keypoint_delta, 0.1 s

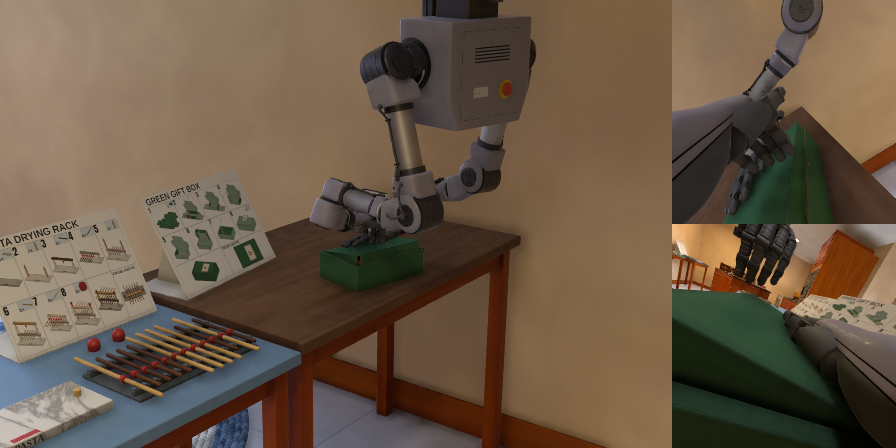R 113 877 2581, -24 85 -46, -78 -45 -43, 30, tips 55 104 74, 30 144 97, 5 154 102, -20 145 97, -44 122 85. L 117 775 2451, 37 87 34, -57 50 -65, 0, tips 55 -104 74, 21 -55 125, 5 -55 126, -11 -55 122, -29 -52 110. Base. Camera 1707, 0 28 96, 100 0 0

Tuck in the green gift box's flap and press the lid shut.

R501498498501498498508504502t499501500i500500500m500499501r501491509l500500500 L491520510497501498502497504t500500500i500499500m500500500r500500500l500500500 B500500500
